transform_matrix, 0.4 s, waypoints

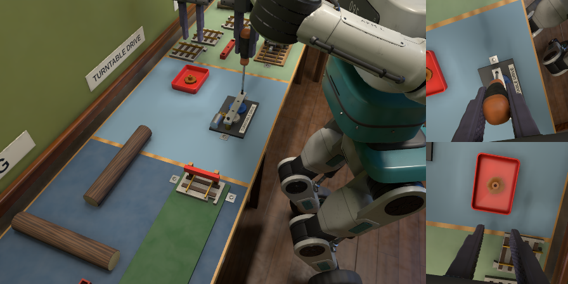R 499 -320 929, 0 0 -100, 92 -39 0, 40. L 350 -128 990, 0 0 -100, -85 53 0, 29. Base. Camera 450 640 1455, -1 -68 -73, -100 3 -2
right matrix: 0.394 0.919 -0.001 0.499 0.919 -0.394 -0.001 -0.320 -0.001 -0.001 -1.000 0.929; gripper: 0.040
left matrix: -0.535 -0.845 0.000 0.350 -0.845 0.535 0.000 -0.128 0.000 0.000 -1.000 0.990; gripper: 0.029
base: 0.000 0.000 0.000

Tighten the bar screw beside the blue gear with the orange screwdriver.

right matrix: 0.394 0.919 -0.001 0.499 0.919 -0.394 -0.001 -0.320 -0.001 -0.001 -1.000 0.930
left matrix: -0.835 -0.550 0.000 0.351 -0.550 0.835 0.000 -0.127 0.000 0.000 -1.000 0.986; gripper: 0.000
base: 0.000 0.000 0.001
